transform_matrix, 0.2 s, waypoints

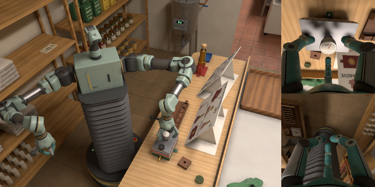R 432 -351 182, 0 0 -100, -89 -45 0, 14, tips 0 -15 147, 13 8 147, -13 8 146. L 463 307 134, 0 0 -100, -99 11 0, 74, tips 0 45 147, 39 -23 147, -39 -22 146. Base. Camera 1314 -12 1278, -73 16 -67, 25 97 -5
right matrix: 0.446 -0.895 0.001 0.432 -0.895 -0.446 0.000 -0.351 0.000 -0.001 -1.000 0.182; gripper: 0.014; thumb: 0.000 -0.015 0.147; index: 0.013 0.008 0.147; middle: -0.013 0.008 0.146
left matrix: -0.114 -0.993 0.002 0.463 -0.993 0.114 -0.002 0.307 0.002 -0.002 -1.000 0.134; gripper: 0.074; thumb: 0.000 0.045 0.147; index: 0.039 -0.023 0.147; middle: -0.039 -0.022 0.146
base: 0.000 0.000 0.000

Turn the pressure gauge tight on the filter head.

right matrix: 0.445 -0.895 0.012 0.433 -0.895 -0.445 0.004 -0.351 0.001 -0.012 -1.000 0.182; gripper: 0.013; thumb: 0.000 -0.014 0.146; index: 0.012 0.007 0.146; middle: -0.012 0.008 0.146
left matrix: -0.114 -0.993 0.002 0.463 -0.993 0.114 -0.002 0.307 0.002 -0.002 -1.000 0.164; thumb: 0.000 0.046 0.147; middle: -0.039 -0.023 0.146
